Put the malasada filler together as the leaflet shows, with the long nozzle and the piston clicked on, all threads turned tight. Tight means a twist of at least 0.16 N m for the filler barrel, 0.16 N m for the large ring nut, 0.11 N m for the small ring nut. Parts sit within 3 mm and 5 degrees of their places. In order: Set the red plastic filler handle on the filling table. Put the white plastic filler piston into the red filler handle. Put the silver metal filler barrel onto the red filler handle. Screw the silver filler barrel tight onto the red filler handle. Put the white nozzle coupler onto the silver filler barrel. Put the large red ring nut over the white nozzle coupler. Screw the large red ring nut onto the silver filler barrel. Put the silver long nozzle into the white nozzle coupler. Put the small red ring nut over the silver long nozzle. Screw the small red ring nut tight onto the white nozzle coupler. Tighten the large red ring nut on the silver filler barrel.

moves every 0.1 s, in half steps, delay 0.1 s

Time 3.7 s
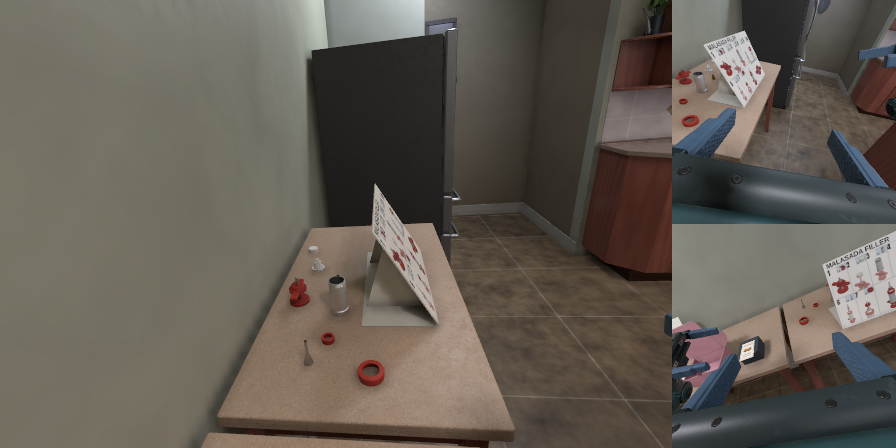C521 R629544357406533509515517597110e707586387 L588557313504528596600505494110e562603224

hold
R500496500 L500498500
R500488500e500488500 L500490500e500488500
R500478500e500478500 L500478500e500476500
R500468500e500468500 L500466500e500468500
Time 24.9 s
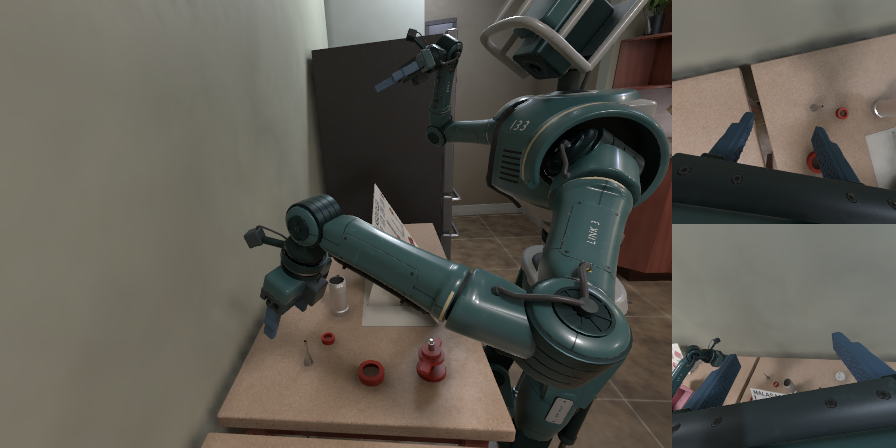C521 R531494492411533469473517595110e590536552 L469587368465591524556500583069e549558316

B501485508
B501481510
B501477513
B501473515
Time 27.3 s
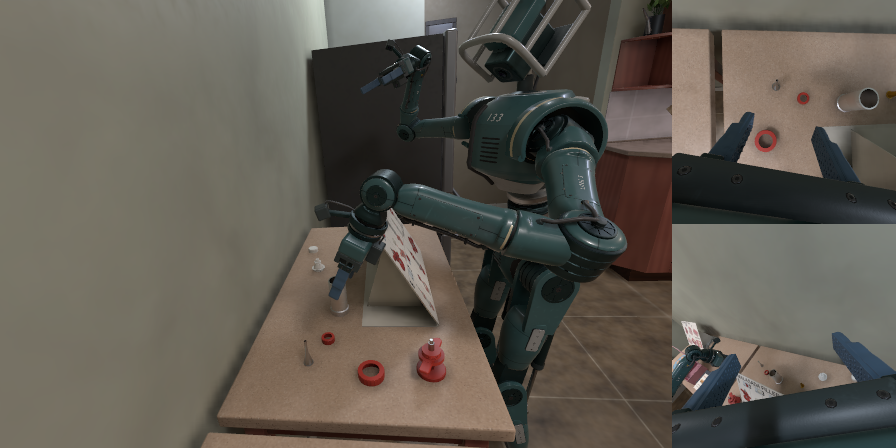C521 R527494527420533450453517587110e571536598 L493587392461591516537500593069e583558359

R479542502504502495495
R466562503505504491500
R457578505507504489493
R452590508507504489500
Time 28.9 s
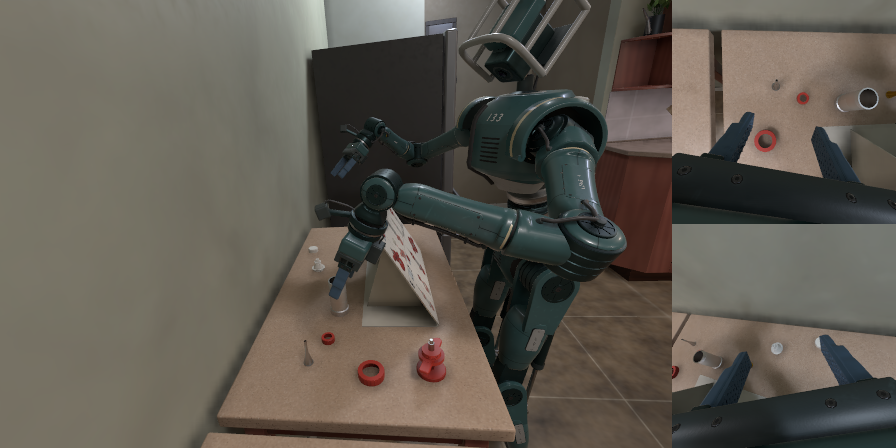C521 R491566533431566470470511595083e577564595 L493587392461591516537500593069e583558359

R455596513508506486496
R457594513508506488500
R458594511508506488496
R458594511509506488500
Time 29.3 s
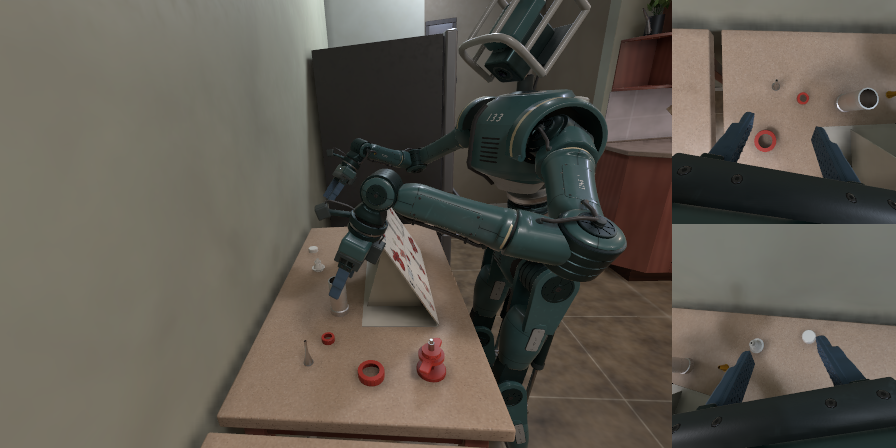C521 R482588536437574477475508596075e574569589 L493587392461591516537500593069e583558359

R458594511509506488495
R457592513508506488500
R457590513508506488497
R461584512508506488500
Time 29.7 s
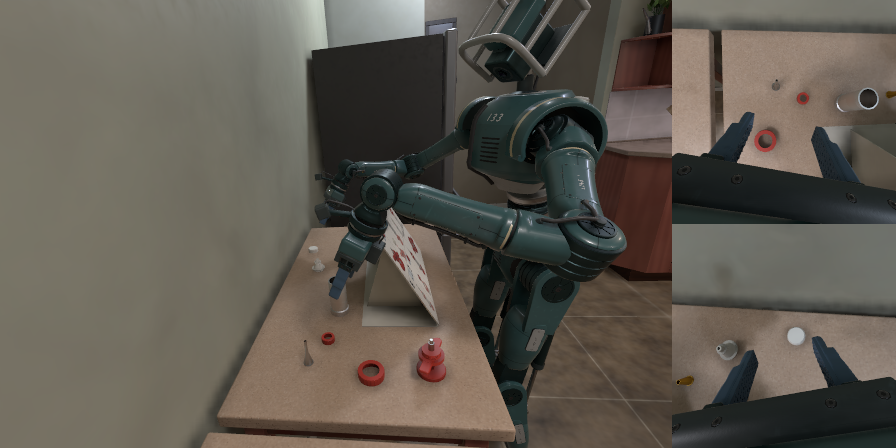C521 R472609538444582485479504598066e569572580 L493587392461591516537500593069e583558359

R468576510507506489500
R478558506506504493500
R489540503
R495520503
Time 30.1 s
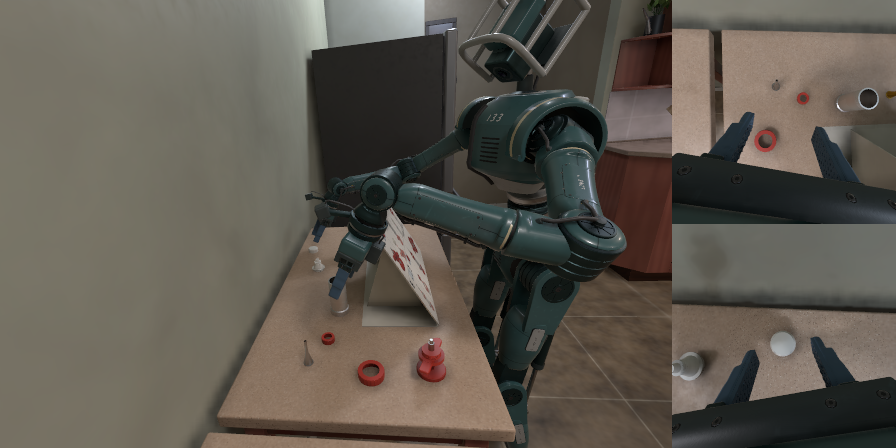C521 R465626540451587491483500599063e563573570 L493587392461591516537500593069e583558359

hold
hold
hold
hold
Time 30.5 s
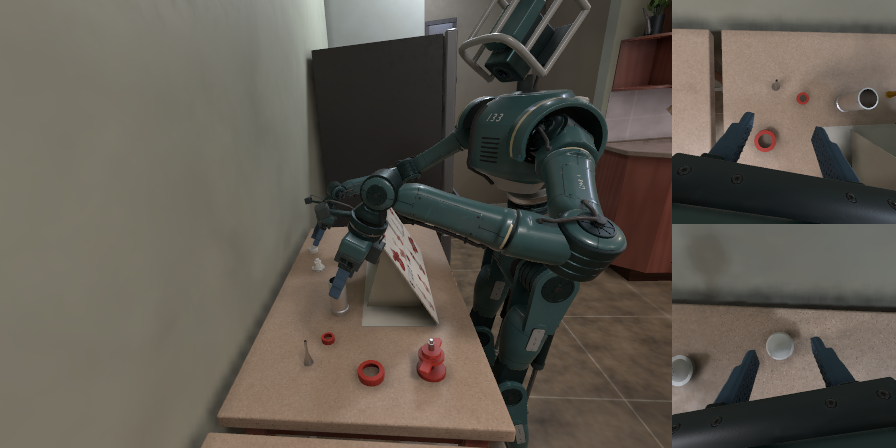C521 R465629541451587492483500599063e562574569 L493587392461591516537500593069e583558359

R500500500
R495508495500500500497
R487524488
R487532486500500500494
R494532492
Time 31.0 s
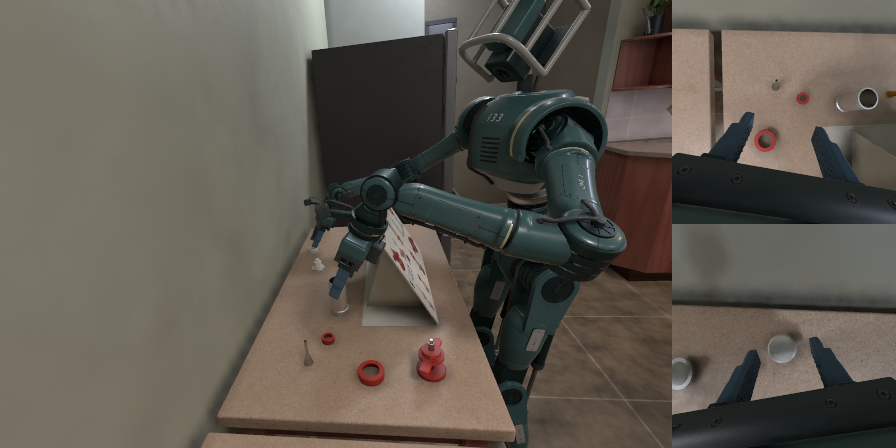C521 R463631539451586492483500599060e561574566 L493587392461591516537500593069e583558359

R498524499
hold
hold
R500500500500500500460
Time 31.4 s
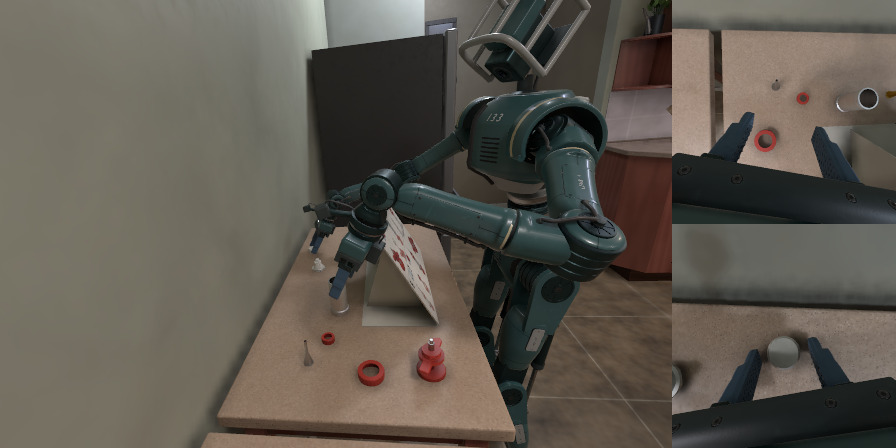C521 R462636539451587492483500599056e560574563 L493587392461591516537500593069e583558359

R500502500500500500460
R500500500500500500460
R500500500500500500462
hold
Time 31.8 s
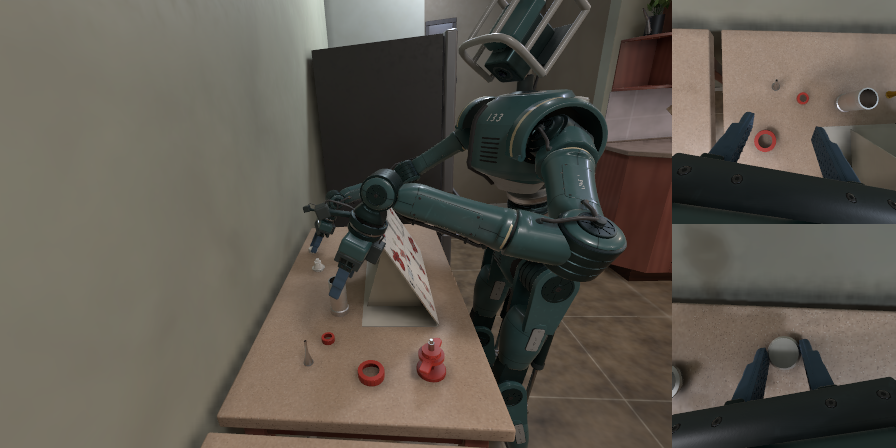C521 R462636538451587492483500599037e560574562 L493587392461591516537500593069e583558359

hold
R500496500
R502478499
R508456500
